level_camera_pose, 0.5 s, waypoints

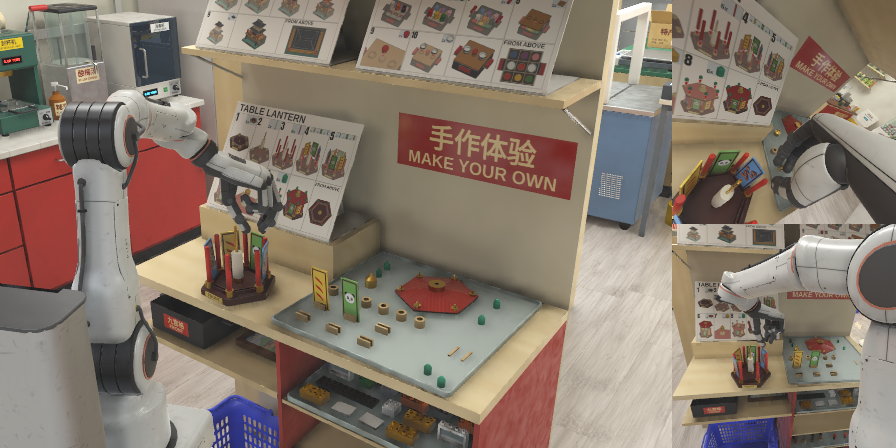R -188 639 1491, 10 100 0, 97 -9 21, 15, tips 21 48 177, 34 85 178, 9 84 178, -14 57 94, -30 56 84. Base. Camera 831, 0 39 92, 100 0 0
R453660623510600500597491521015t500500500i500500500m500500500r500500500l500500500 B500500500

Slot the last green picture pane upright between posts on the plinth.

R496668600501600500572499569015i499500500r500501500
